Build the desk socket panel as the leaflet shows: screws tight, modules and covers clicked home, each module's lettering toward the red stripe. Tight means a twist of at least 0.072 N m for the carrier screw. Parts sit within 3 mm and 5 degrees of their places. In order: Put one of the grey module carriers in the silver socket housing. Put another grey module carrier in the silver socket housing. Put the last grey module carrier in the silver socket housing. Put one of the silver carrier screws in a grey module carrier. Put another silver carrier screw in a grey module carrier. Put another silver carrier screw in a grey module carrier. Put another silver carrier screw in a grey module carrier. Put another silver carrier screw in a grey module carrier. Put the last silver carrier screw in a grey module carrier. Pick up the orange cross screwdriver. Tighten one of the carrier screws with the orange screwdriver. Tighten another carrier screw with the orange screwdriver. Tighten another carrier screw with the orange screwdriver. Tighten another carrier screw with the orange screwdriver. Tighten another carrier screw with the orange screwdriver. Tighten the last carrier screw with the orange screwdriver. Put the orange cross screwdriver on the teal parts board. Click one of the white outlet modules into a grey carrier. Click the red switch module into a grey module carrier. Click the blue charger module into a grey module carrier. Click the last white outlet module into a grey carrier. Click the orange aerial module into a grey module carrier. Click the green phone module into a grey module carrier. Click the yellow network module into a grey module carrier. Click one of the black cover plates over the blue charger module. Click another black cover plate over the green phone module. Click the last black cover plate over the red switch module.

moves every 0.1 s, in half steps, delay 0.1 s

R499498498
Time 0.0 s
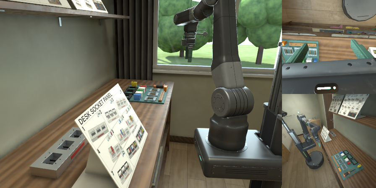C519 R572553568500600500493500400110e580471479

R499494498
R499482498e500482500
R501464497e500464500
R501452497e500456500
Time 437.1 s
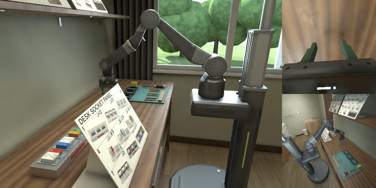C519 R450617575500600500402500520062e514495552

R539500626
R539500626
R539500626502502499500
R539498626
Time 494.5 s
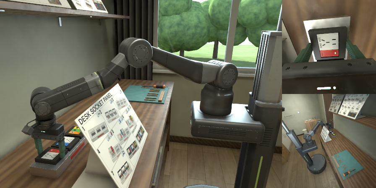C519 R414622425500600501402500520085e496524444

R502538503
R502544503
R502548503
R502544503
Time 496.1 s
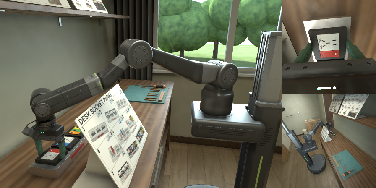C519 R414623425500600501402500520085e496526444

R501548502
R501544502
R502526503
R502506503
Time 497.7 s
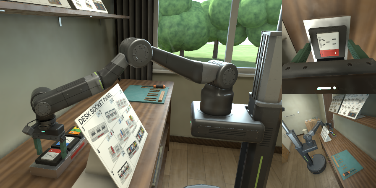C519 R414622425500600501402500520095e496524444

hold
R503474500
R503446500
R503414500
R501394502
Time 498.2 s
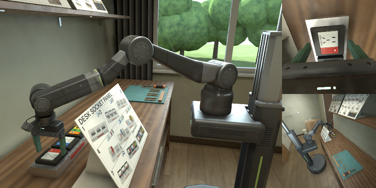C519 R414617425500600501402500520095e497521444

R505384504
R512392506500496500500
R515424506499472498500
R516458505499444498500
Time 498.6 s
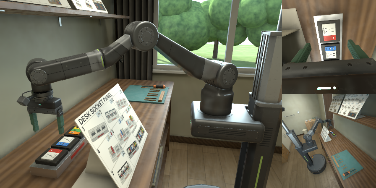C519 R415591426500600501401500516095e503507447

R518480507500434500500
R519488505500436500500
R514494505500460500500
hold
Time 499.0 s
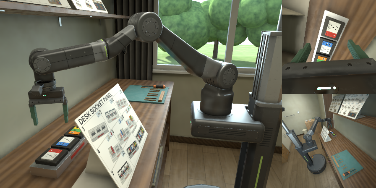C519 R418587427500600500403500474095e505502448

hold
hold
hold
hold
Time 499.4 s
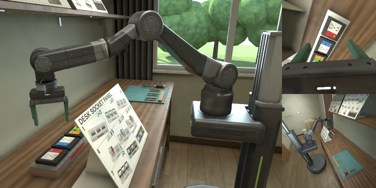C519 R419587427500600500405500468095e505502448

hold
hold
hold
hold
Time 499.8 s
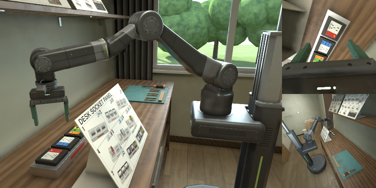C519 R419587427500600500405500469095e505502448

hold
hold
hold
hold
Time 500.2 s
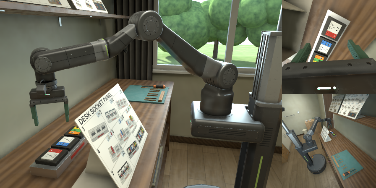C519 R419587427500600500405500469095e505502448

done
